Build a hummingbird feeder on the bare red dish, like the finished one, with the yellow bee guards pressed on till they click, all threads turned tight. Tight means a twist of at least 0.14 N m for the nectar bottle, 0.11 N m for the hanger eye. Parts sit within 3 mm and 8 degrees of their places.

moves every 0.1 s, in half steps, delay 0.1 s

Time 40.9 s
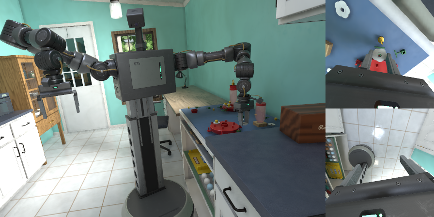C514 R394544434500600500410500456110e346458468 L605597498500600499411500455036e625500549

L423500544501534502500
L437504536503530501500
L449510528503522501500
L461514521501512502500
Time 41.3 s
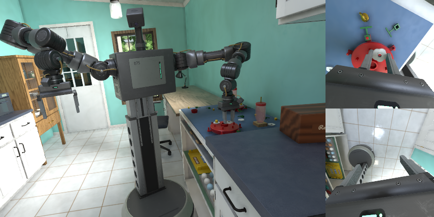C514 R394544434500600500410500456110e346458468 L588597508501600499402501478036e624499547

L474516516
L486516508
L494512502
L498510501
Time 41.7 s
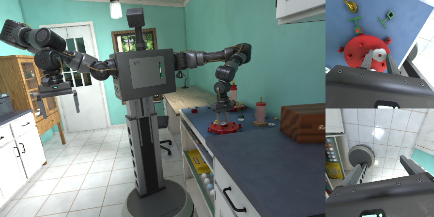C514 R394544434500600500410500456110e346458468 L582600511500600500401500483036e624502545

L500506500
L500504500
hold
hold
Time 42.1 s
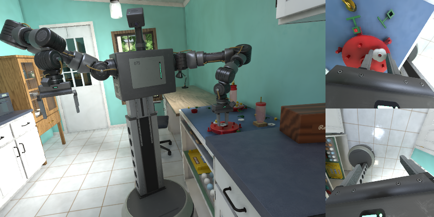C514 R394544434500600500410500456110e346458468 L582601511500600500401500483036e624503545

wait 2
L501502497
L501506497
L500510500
L500510500
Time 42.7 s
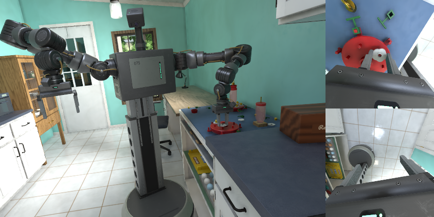C514 R394544434500600500410500456110e346458468 L582602511500600500401500483036e624503544

L500510500
L500512500
L500512500
L500512500
